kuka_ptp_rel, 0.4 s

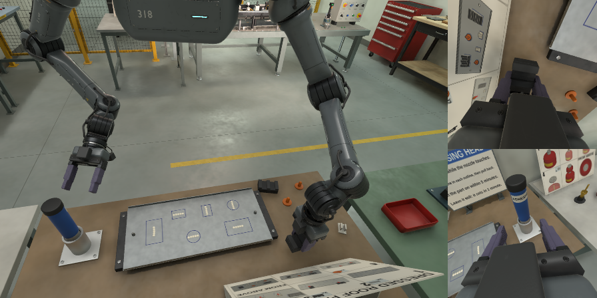R joints -33 45 -48 111 58 -12 30, 283 -293 181, 89 -11 -45, -12 -99 0, 72. L joints 7 37 -18 75 -65 -49 2, 389 384 72, 1 0 -100, -96 -29 -1, 44. Torso joints 710. Base. Camera 751 101 758, -75 5 -66, 2 100 5

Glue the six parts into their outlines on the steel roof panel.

R: PTP_REL {A1 0.06, A2 -0.11, A3 -0.03, A4 0.03, A5 -0.01, A6 -0.03, A7 -0.10}
L: PTP_REL {A1 -2.58, A2 -9.14, A3 3.70, A4 7.70, A5 -6.62, A6 -12.12, A7 23.33}
L: GRIP(34.6)
